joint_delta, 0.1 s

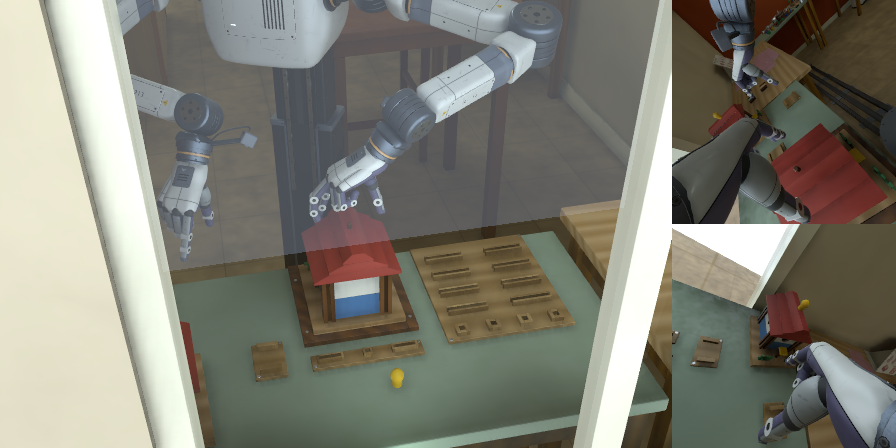R joints 78 16 -97 97 39 -78 90, 558 25 200, 0 0 -100, 100 0 0, 66, tips 15 -9 124, 15 100 125, 6 43 74, -10 40 66, -21 39 59. L joints 45 78 -60 115 100 -50 -41, 436 279 222, 1 -1 -100, -39 92 -1, 96, tips 15 12 123, 23 -101 126, 6 -106 125, -10 -40 66, -21 -39 60. Torso joints 830. Base. Camera 1617 663 1066, -77 -27 -57, -30 95 -4

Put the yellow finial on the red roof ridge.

R500500500500500500500499t500500500i500502500m500500500r500500500l500500500 L500499500498501499498500t500498501i501498500m500500500r500500499l500500500 B500500500
